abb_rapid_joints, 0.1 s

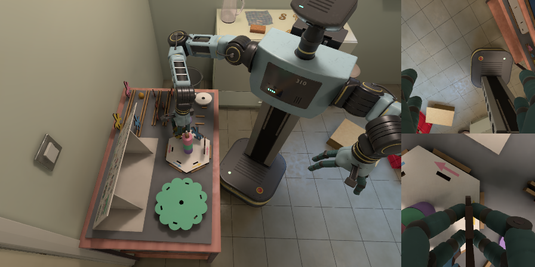R joints 13 79 -21 132 -113 89 -16, 380 -329 89, 15 -9 -98, -49 -87 1, 0, tips 18 -7 130, 19 8 131, -19 8 131, -19 -7 131. L joints 112 68 -80 122 -66 111 -31, 356 253 307, 0 0 -100, 0 -100 0, 112, tips 19 66 131, 19 -66 131, -19 -66 131, -19 66 131. Torso joints 731. Base. Camera 790 59 936, -45 -30 -84, -55 83 0
T_ROB_R: MoveAbsJ [12.9,78.9,-20.6,131.7,-112.9,89.4,-15.7], vmax, fine, tool0;
T_ROB_R: g_MoveTo 0.0;
T_ROB_R: Set_thumb [18.2,-7.3,129.7];
T_ROB_R: Set_index [18.6,8.0,130.7];
T_ROB_R: Set_middle [-18.6,7.9,130.9];
T_ROB_R: Set_ring [-18.6,-7.4,130.9];
T_ROB_L: MoveAbsJ [111.6,68.2,-79.9,122.1,-66.0,110.6,-31.0], vmax, fine, tool0;
T_ROB_L: g_MoveTo 111.7;
T_ROB_L: Set_thumb [18.6,66.1,131.0];
T_ROB_L: Set_index [18.6,-66.1,131.0];
T_ROB_L: Set_middle [-18.6,-66.1,131.0];
T_ROB_L: Set_ring [-18.6,66.1,131.0];
Set_torso [730.5];
Set_base [0.0,0.0,0.0];

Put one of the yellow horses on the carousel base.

T_ROB_R: MoveAbsJ [13.0,78.3,-21.1,131.6,-113.4,89.9,-15.7], vmax, fine, tool0;
T_ROB_R: Set_thumb [18.3,14.3,116.4];
T_ROB_R: Set_index [18.6,-26.8,105.0];
T_ROB_R: Set_middle [-18.6,-27.6,104.0];
T_ROB_R: Set_ring [-18.6,27.5,104.9];
Set_base [0.0,-0.1,0.0];
